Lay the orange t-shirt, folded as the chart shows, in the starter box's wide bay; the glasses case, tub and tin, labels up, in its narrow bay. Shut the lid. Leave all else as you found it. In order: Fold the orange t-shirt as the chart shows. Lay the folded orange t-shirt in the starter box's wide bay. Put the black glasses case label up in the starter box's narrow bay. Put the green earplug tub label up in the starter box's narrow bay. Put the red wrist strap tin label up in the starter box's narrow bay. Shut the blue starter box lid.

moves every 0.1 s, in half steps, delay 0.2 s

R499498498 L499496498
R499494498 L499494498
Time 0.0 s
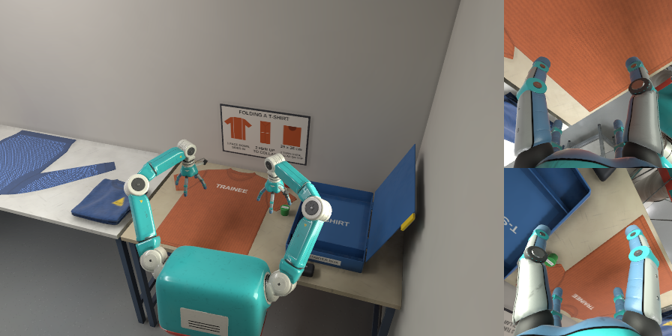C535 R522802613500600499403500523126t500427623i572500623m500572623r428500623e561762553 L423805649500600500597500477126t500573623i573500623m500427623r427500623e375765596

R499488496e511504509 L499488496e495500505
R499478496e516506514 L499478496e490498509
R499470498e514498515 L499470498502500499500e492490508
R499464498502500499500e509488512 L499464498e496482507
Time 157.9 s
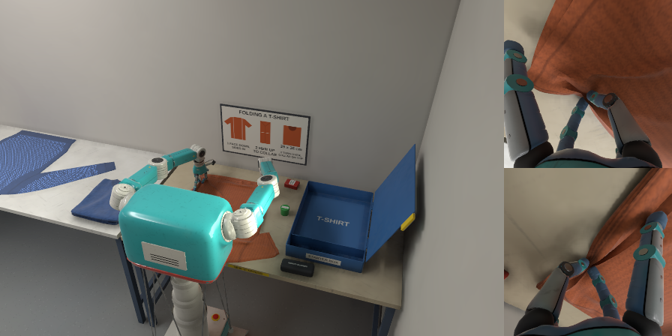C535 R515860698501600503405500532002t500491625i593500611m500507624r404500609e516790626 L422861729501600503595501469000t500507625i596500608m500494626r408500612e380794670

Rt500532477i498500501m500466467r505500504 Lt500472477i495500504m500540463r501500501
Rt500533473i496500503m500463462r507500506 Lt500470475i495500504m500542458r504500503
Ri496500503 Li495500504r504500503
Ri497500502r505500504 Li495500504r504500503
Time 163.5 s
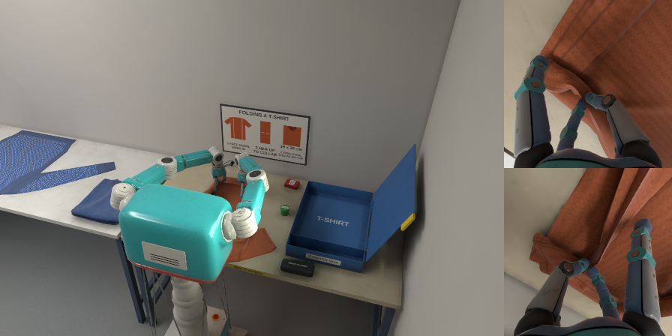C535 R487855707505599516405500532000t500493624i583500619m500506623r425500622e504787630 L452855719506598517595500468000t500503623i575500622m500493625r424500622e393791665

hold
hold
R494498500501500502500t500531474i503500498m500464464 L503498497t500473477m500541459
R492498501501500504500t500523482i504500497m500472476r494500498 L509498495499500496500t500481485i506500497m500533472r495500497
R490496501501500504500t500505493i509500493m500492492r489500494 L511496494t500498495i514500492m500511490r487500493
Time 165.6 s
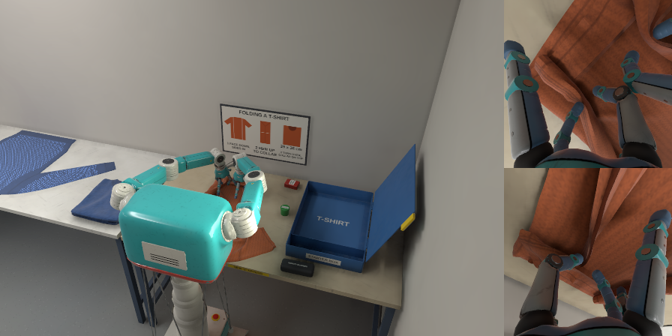C535 R481853709499598519405492531027t500479623i595500610m500519623r404500609e503786630 L457854717513598515595492468028t500521623i596500609m500479623r404500608e394790665

R505456488497500499500m500505501e515468499 L487456494497500505500
R517460475492500496500m500504501e525464494 L471458488496500508500
R531462465492500496500m500501500 L452460488496500508500
R540468454492500496500m500499500 L438468484496500508500t500499500
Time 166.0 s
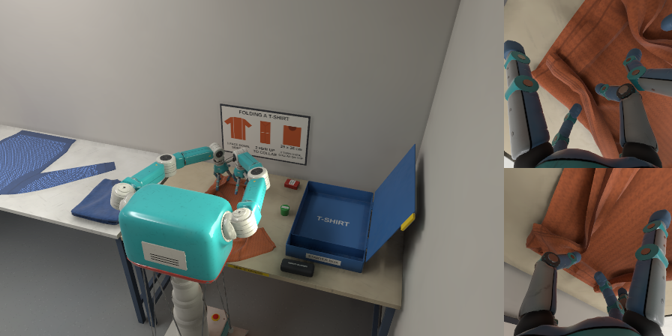C535 R482845707499598518405494531034t500477623i595500610m500524623r404500609e508779629 L455845716511598513595494468034t500524623i596500609m500477623r404500608e389785667

R544468448493500498500 L433470482496500508500
R543474444493500498500 L433476480496500508500
R539480445493500498500m500499500 L434482479496500508500
R535486447493498498500 L438488478496504506500
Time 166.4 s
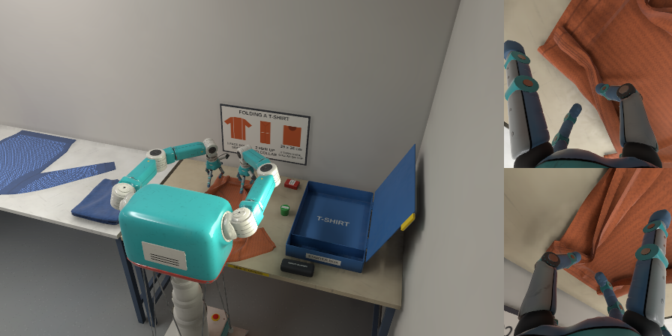C535 R491838697502599513405498532034t500477623i595500610m500524623r404500609e522773624 L442838713506599511595498468033t500523623i596500609m500477623r404500608e374782673

R530490448496496499500 L445492478497506503500
R528492449496494499500 L446492477496506501500
R528494449496494499500e542486467 L446492475496506501500
R525494448496494501500e541484466 L447494473496506501500
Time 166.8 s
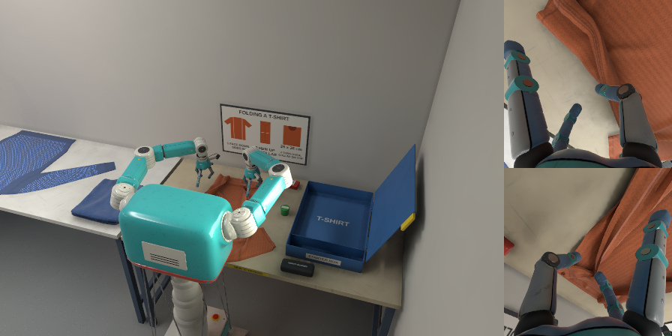C535 R499836686503600509404500530033t500477623i595500610m500523623r404500609e534770617 L429836708503600509594501466033t500523623i596500609m500477623r404500608e360781674

R523492446496492501500e541488464 L446494471496506501500
R524494444496492501500e537488465 L446492471496506501500
R523494442496494501500 L446494469496508501500
R521492443496494501500 L448494469496508501500
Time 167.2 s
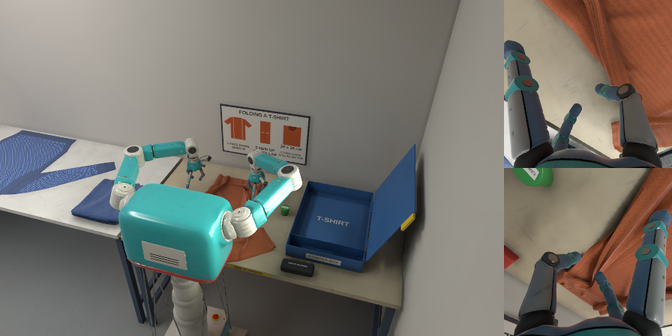C535 R505835674502600507403500524033t500477623i595500610m500523623r404500609e543767609 L417835703502600506592500461033t500523623i596500609m500477623r404500608e347780674

R519496441494492502500 L447496467497506503500
R518496439496492501500 L445496465497506503500
R518496439496494501500 L446496463496506501500
R518496438496494499500 L448496462496506501500
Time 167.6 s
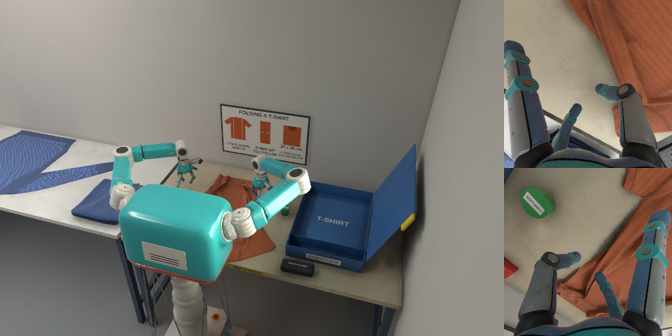C535 R509834661501600504402500519033t500477623i595500610m500523623r404500609e551765599 L405834696501600504590501456033t500523623i596500609m500477623r404500608e334779671

R516496438496494499500 L448496464496506501500
R512496446496494501500 L453498467496506501500
R509496455 L463498470496504501500
R506498467498498501500 L474496479
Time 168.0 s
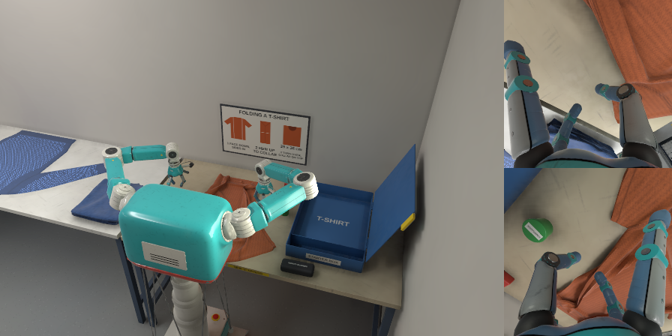C535 R513834648501600501401500514033t500477623i595500610m500523623r404500609e556763590 L394834688501600502588500452033t500523623i596500609m500477623r404500608e323777667

R504498480498498501500 L483496487498502501500
R501498489
hold
L499498498
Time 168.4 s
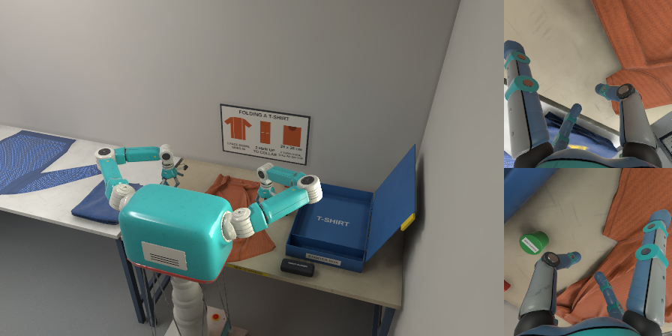C535 R515834642500600500401500512033t500477623i595500610m500523623r404500609e558763586 L389834684500600500587500450033t500523623i596500609m500477623r404500608e319777665

hold
L501498497
B492500501
L500496500 B478500501
B465500501
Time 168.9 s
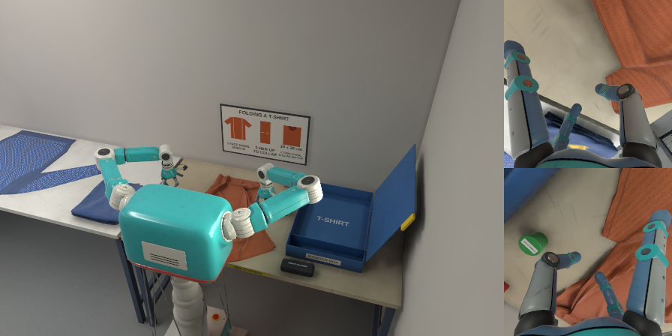C535 R514834642500600500401500512033t500477623i595500610m500523623r404500609e558763585 L389834684500600500587500450033t500523623i596500609m500477623r404500608e319777663

R499492490 B454500501
B447500501
R500498500 B445500501
B448500501
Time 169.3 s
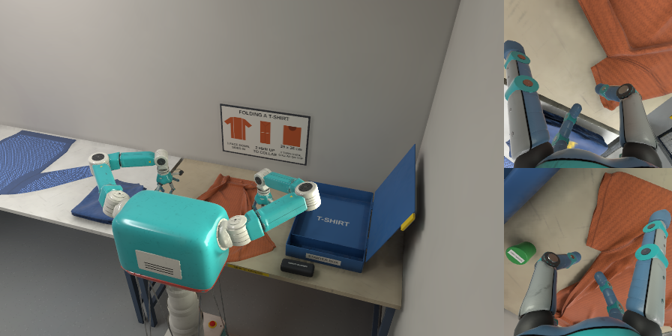C535 R509834625500600500401500512033t500477623i595500610m500523623r404500609e552763566 L383834667500600500587500450033t500523623i596500609m500477623r404500608e313777645

B455500501
B466500501
B480500501
hold
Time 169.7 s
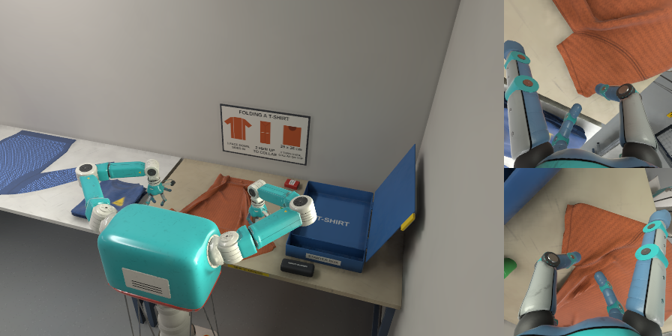C535 R503834607500600500401500512033t500477623i595500610m500523623r404500609e547763551 L377834649500600500587500450033t500523623i596500609m500477623r404500608e308777630

hold
hold
hold
hold
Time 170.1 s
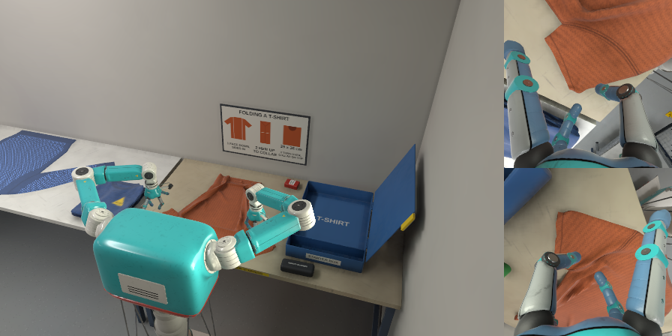C535 R502834603500600500401500512033t500477623i595500610m500523623r404500609e545763547 L376834644500600500587500450033t500523623i596500609m500477623r404500608e306777625

hold
hold
hold
hold
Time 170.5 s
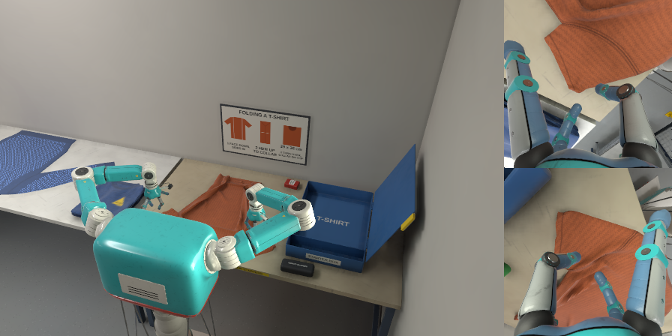C535 R502834603500600500401500512033t500477623i595500610m500523623r404500609e545763547 L376834644500600500587500450033t500523623i596500609m500477623r404500608e306777625

R504500499 L496500499
R510504497 L492506501
R520510496500502500500 L486512502500498500500
R525516494500504500500 L480516504500496500500
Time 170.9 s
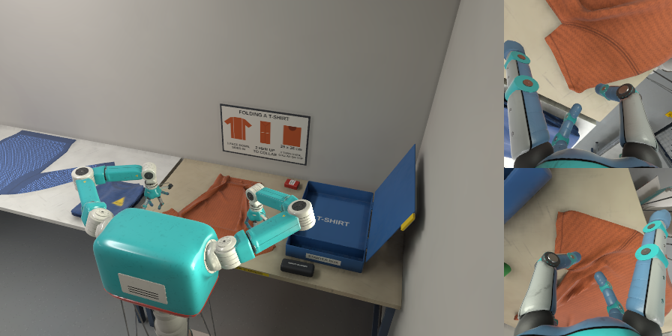C535 R502834603500600500401500512033t500477623i595500610m500523623r404500609e546763546 L375834644500600500587500450033t500523623i596500609m500477623r404500608e306777624

R530522495500504500500 L477524507500496500500
R532524494500504500500 L475528508500496500500
R530528495500504500500 L477530505500496500500
R526528496 L480530504500496500500
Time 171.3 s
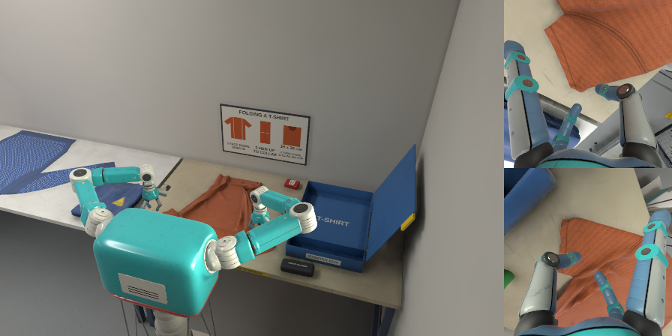C535 R508839602500600500401500514033t500477623i595500610m500523623r404500609e548766543 L371839646500600500588500453033t500523623i596500609m500477623r404500608e302779623

R522530497502504499500 L484530503500496500500
R520530496 L486530502502496499500
R515532495500504500500 L488532502502496499500
R510532497500504500500 L492532502500496500500
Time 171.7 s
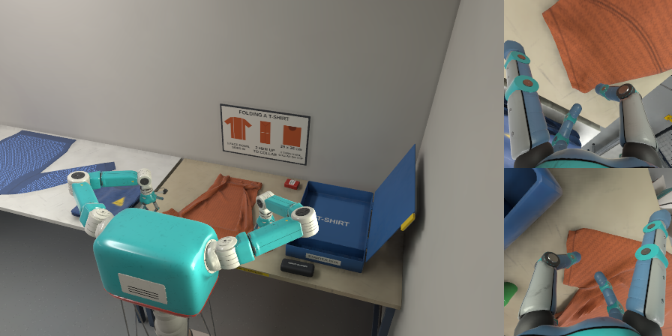C535 R514846601500600500402500517033t500477623i595500610m500523623r404500609e549769541 L367847647500600500589500455033t500523623i596500609m500477623r404500608e300782621

R506534498 L496534501
R504534499500502500500 L497534499
R501530497 L497530499
R499526498 L499524498
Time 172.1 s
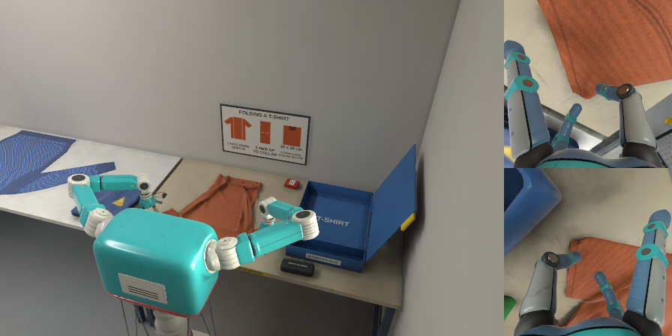C535 R516853601500600500402500519033t500477623i595500610m500523623r404500609e549772542 L365853648500600500590500457033t500523623i596500609m500477623r404500608e300785621

R499520498 L500518500
R499512498e500502506 L500510500
L499504498
hold
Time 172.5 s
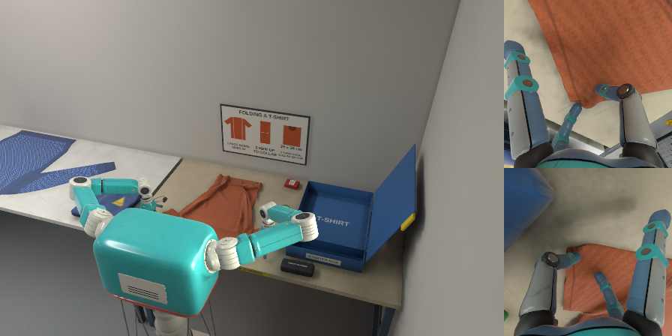C535 R516860601500600500402500520033t500477623i595500610m500523623r404500609e549775543 L365860648500600500590500457033t500523623i596500609m500477623r404500608e301788621

hold
hold
hold
hold
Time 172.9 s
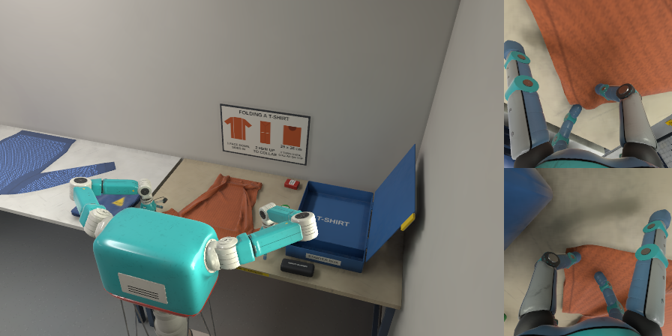C535 R516860601500600500402500520033t500477623i595500610m500523623r404500609e549775543 L365861648500600500590500457033t500523623i596500609m500477623r404500608e301788621

R499498498 L499496498
hold
hold
L499498498
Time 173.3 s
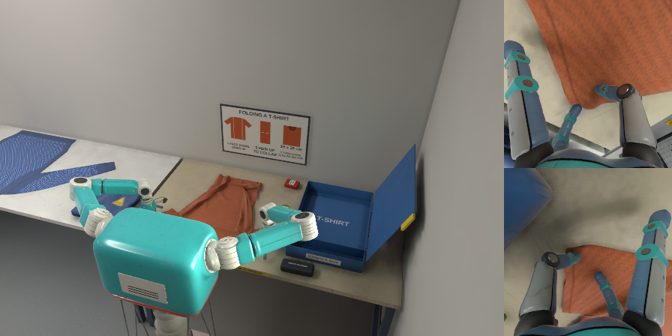C535 R516860601500600500402500520033t500477623i595500610m500523623r404500609e549775543 L365860648500600500590500457033t500523623i596500609m500477623r404500608e301788621

R499500498 L499500498
hold
hold
hold
